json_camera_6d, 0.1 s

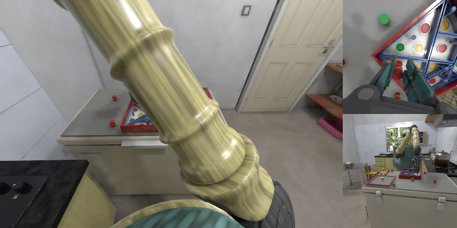R -212 -95 780, 0 77 64, 59 52 -62, 25. Base. Head -43 40. Camera 1385, 0 -77 -64
{"arm": {"position": [-0.212, -0.095, 0.780], "rotation": [0.804, -0.380, 0.457, 0.594, 0.517, -0.616], "gripper": 0.025}, "base": [0.000, 0.000, 0.000], "head": [-0.742, 0.696]}

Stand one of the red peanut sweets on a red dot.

{"arm": {"position": [-0.212, -0.093, 0.781], "rotation": [0.804, -0.380, 0.457, 0.594, 0.517, -0.616], "gripper": 0.023}, "base": [0.000, 0.000, 0.000], "head": [-0.742, 0.696]}
